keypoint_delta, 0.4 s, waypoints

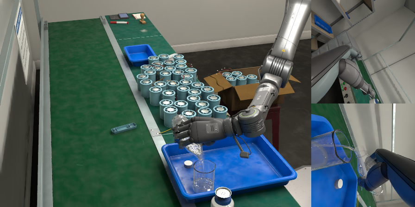R 88 788 1129, -47 70 53, -88 -34 -33, 21, tips 18 35 146, 25 69 147, 5 77 148, -15 87 144, -33 106 130. L 837 617 705, -98 -9 16, 16 -2 99, 114, tips 18 13 147, 25 -124 148, 5 -124 149, -15 -125 145, -33 -123 122. Camera 894, -1 48 88, 100 2 0

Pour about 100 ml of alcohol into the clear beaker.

R498503508493511475518521487t502518495i500492498m500496498r500498500l501501500 L500500500500500500500500500
